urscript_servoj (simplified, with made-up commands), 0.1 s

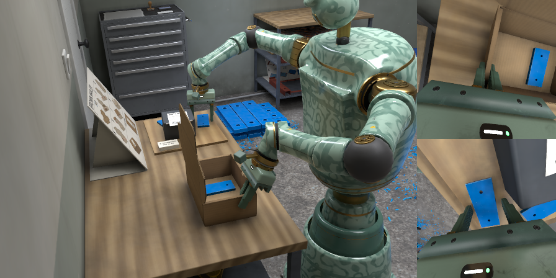R joints 112 79 -117 106 114 -89 -25, 428 -445 24, 0 1 -100, 98 -22 0, 65. L joints 102 51 -107 131 78 -88 113, 473 195 55, 47 0 -88, 0 -100 0, 9. Torso joints 285. Base. Camera 758 1082 736, -20 -87 -46, -97 25 -6
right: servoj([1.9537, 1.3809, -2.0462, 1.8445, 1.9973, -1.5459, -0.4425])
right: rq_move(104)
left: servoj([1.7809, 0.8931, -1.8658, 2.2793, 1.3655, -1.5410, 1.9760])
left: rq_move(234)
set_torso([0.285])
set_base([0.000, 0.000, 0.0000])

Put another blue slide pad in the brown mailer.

right: servoj([1.9484, 1.3808, -2.0466, 1.8455, 1.9899, -1.5367, -0.4442])
left: servoj([1.7796, 0.8929, -1.8656, 2.2764, 1.3661, -1.5375, 1.9725])
left: rq_move(255)
